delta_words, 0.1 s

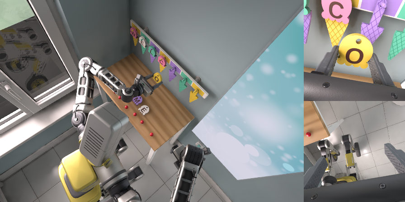R 198 891 120, 0 100 0, 54 0 -84, 110. L 102 945 584, 75 22 63, 64 1 -77, 57. Base. Camera 1178, 7 90 43, 100 -8 0

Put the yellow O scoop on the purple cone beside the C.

R right 0 L right 36 up 32 near 6 tipaway 6 tipright 8 close 10 B500500500
